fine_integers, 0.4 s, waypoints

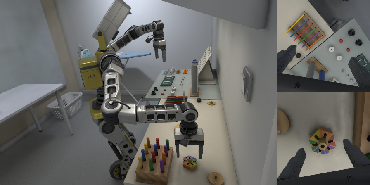R 246 -603 57, -1 0 -100, -88 48 1, 79. L 403 -9 338, 0 0 -100, 0 100 0, 110. Base. Camera -61 -1116 628, 22 89 -40, 94 -30 -13
24609,-60307,5714,16034,-26917,-65,7926,40337,-946,33755,-20,31413,-6,11000,0,0,0

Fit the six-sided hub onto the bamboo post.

24729,-60341,5086,16024,-26929,-46,7626,40333,-948,33755,-18,31414,-5,11000,-1,-2,1
